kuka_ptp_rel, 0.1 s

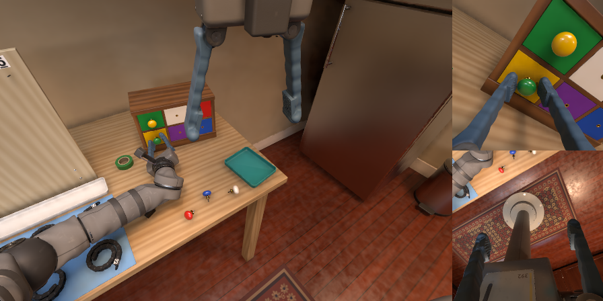R joints 127 33 -81 114 -94 127 -139, 327 -94 1255, 0 0 -100, 5 -100 0, 124. L joints 50 17 -79 73 -13 -75 -32, 763 98 871, 98 14 -12, 18 -88 44, 34. Camera 100 -18 1430, 70 -16 -70, -22 -98 0

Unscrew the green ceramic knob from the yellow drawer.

L: PTP_REL {A1 2.03, A2 0.00, A3 -3.51, A4 -0.14, A5 2.30, A6 -1.50, A7 -9.62}
